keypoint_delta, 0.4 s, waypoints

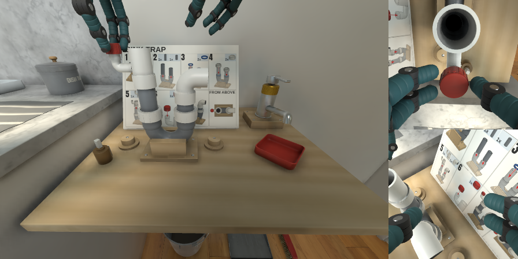R 18 -48 365, -60 70 39, 55 0 84, 62, tips 0 -40 145, 12 38 146, -12 39 146. L -161 -9 317, 0 100 -1, -1 -1 -100, 31, tips 0 26 146, 12 -22 146, -12 -23 146. Base. Head 1 31. Camera 256, 0 51 86, 100 0 0

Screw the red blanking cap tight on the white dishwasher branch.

R500500500497501496502501504t500500500i500500500m500500500 L501497501522500501473499500t500499500i500499501m500499501 B500500500 E500500
